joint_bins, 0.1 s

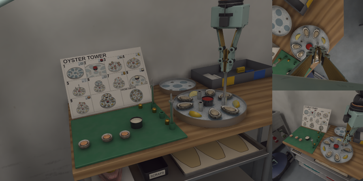R joints -20 63 50 0 67 -10, 1018 356 211, 0 0 -100, 50 -86 0, 6. Torso joints 222. Base. Camera 400 -396 505, 25 89 -38, 95 -31 -9

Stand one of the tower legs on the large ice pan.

128 129 128 128 128 128 0 128 128 128 128
